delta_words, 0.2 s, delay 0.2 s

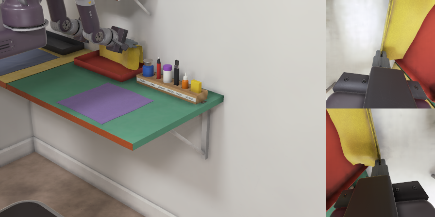R -121 647 1908, 61 42 67, 28 -91 31, 3. L -270 648 2037, 60 42 69, -28 91 -31, 3. Base. Camera 767, 0 44 90, 100 0 0

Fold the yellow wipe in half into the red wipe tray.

R left 14 down 41 near 16 tipnear 4 tipleft 4 open 3 L left 14 down 42 near 16 tipnear 4 tipleft 4 open 1 B500500500
